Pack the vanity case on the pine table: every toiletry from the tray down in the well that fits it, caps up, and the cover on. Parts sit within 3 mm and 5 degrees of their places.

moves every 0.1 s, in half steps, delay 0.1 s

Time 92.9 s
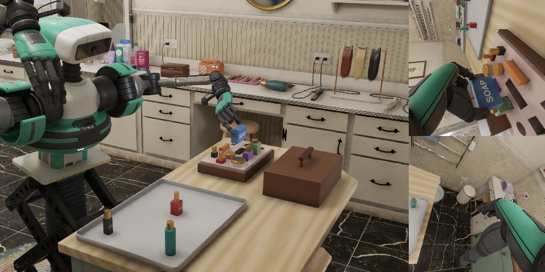C519 R417562507500600500563500423096t515488623i521606624m504606625r487607622l472604602e345578528 L532636676565567464547502588043t515490625i515409627m506455563r490457556l478458551e445614752

L504546508498500496500
L502522501
hold
L501502498
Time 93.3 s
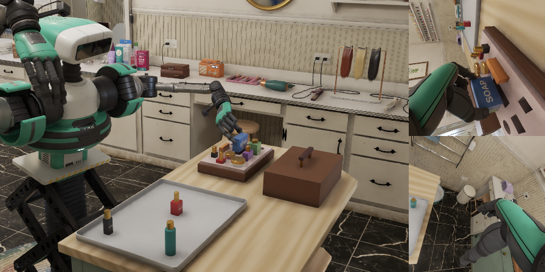C519 R417562507500600500563500423096t515488623i521606624m504606625r487607622l472604602e345578528 L533644678567564462548502588043t515490625i515409627m506455563r490457556l478458551e441617753

hold
L501504498
L502506501498500496500
L503512502495500494500
L503514502
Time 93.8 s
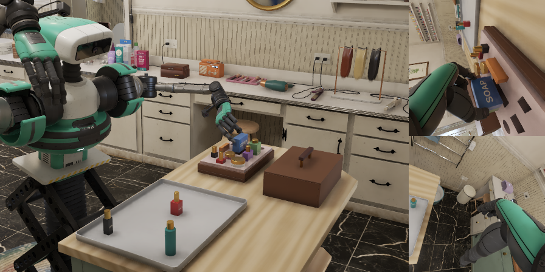C519 R417562507500600500563500423096t515488623i521606624m504606625r487607622l472604602e345578528 L533644678568563462547502588043t515490625i515409627m506455563r490457556l478458551e441617753

L502518501497500498500
L501518498
L501518498
hold
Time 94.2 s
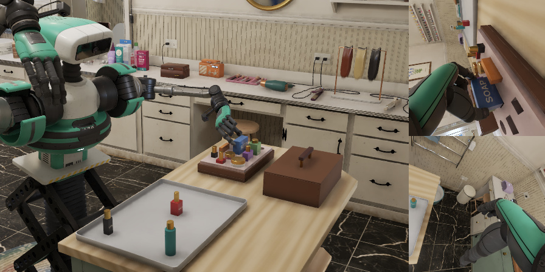C519 R417562507500600500563500423096t515488623i521606624m504606625r487607622l472604602e345578528 L533647678569561461547503588043t514490625i514409627m506455563r490457556l478458551e439619753

L503510500502500501500
hold
hold
L504502498
